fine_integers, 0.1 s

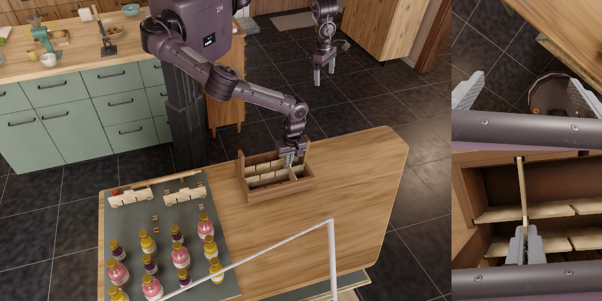R 536 -40 82, 0 0 -100, -58 -82 0, 3. L 474 314 282, 17 -1 -99, -3 -100 0, 110. Base. Camera 947 -859 1070, -48 52 -71, 77 64 -5
53616,-4003,8229,29925,-9509,-55,332,47367,31419,28213,31269,-521,2671,11000,0,0,0

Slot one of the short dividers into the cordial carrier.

53604,-4012,7638,29926,-9526,-24,0,47380,31400,28213,31269,-523,2669,11000,-4,8,1
